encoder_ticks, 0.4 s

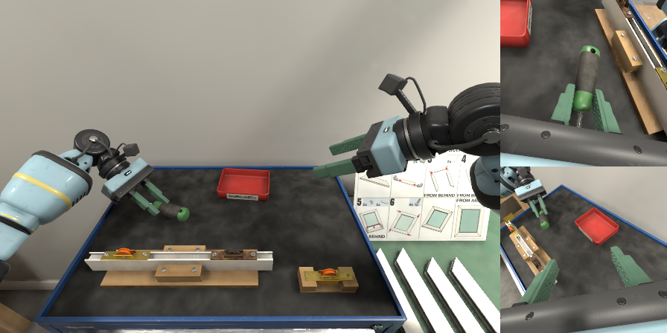R joints 68 49 -34 122 -98 74 5, 463 -150 229, 44 65 -62, 83 -56 -1, 77. L joints 69 36 -43 64 -75 102 -88, 510 232 50, -29 -70 -65, -92 38 -1, 27. Torso joints 502. Base. Head 0 38. Camera 120 0 480, 79 0 -61, 0 -100 0
2826,2602,1662,3437,928,2892,2106,77,2830,2455,1557,2776,1197,3210,1045,27,502,0,0,2048,2049,2479

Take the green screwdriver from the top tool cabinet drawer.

2798,2574,1687,3405,1034,2856,1964,56,2795,2482,1607,2966,1259,3128,1234,0,502,0,0,2048,2048,2479
